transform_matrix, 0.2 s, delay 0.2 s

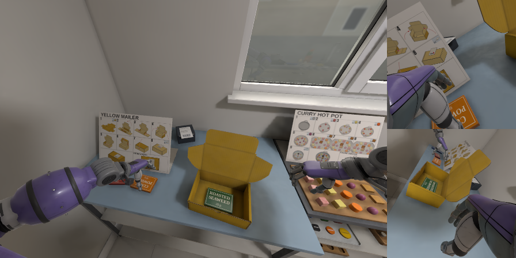R 480 -316 941, 1 0 -100, 33 94 0, 42, tips 15 18 124, 21 75 125, 4 75 126, -13 76 122. L 427 318 845, 4 -13 -99, -100 5 -5, 95, tips 15 8 124, 21 -102 125, 4 -102 125, -13 -102 122. Base. Camera 139 21 1396, 78 19 -60, 24 -97 0
right matrix: -0.943 0.334 0.006 0.480 0.334 0.943 0.001 -0.316 -0.005 0.003 -1.000 0.941; gripper: 0.042; thumb: 0.015 0.018 0.124; index: 0.021 0.075 0.125; middle: 0.004 0.075 0.126; ring: -0.013 0.076 0.122
left matrix: -0.056 -0.998 0.040 0.427 -0.991 0.051 -0.126 0.318 0.124 -0.047 -0.991 0.845; gripper: 0.095; thumb: 0.015 0.008 0.124; index: 0.021 -0.102 0.125; middle: 0.004 -0.102 0.125; ring: -0.013 -0.102 0.122
base: 0.000 0.000 0.000

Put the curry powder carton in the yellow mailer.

right matrix: -0.943 0.334 0.005 0.481 0.334 0.943 0.000 -0.316 -0.005 0.002 -1.000 0.940; ring: -0.013 0.075 0.122
left matrix: -0.037 -0.999 0.028 0.427 -0.990 0.033 -0.138 0.343 0.137 -0.033 -0.990 0.823; gripper: 0.096; ring: -0.013 -0.103 0.122
